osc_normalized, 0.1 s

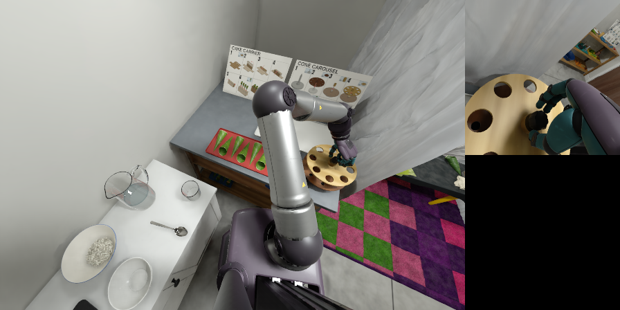R 432 -256 152, 0 0 -100, -62 -78 -1, 36, tips 15 21 124, 24 72 125, 6 73 125, -10 40 66, -21 39 59. Base. Head 8 58. Camera 11 164 759, 52 7 -85, 14 -99 0

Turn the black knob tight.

[0.000, 0.000, 0.000, 0.000, -0.001, 0.328, 0.24, 0.000, 0.000, 0.000, 0.000, 0.000, 0.000, 0.000, 0.000, 0.000, 0.000, 0.000, 0.000, 0.000, 0.000, 0.000, 0.000, 0.000, 0.000, 0.000, 0.000]
